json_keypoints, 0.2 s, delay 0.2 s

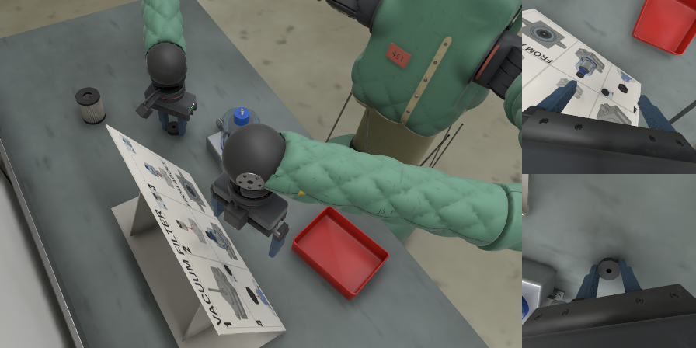R 655 -385 18, 0 0 -100, 27 -96 0, 36. L 847 -18 208, 0 0 -100, 0 100 0, 110. Camera 1153 170 897, -49 -28 -82, -60 79 9
{"right": {"points": [655.4, -385.0, 137.8, 647.6, -358.2, 17.8, 662.9, -411.8, 17.8]}, "left": {"points": [847.2, -18.2, 328.3, 847.0, 47.1, 208.4, 847.0, -82.9, 208.1]}}

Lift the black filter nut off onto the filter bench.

{"right": {"points": [656.0, -384.8, 135.9, 645.0, -347.3, 15.9, 666.4, -422.2, 15.8]}, "left": {"points": [847.1, -18.0, 327.9, 846.9, 47.2, 208.0, 847.0, -82.8, 207.8]}}
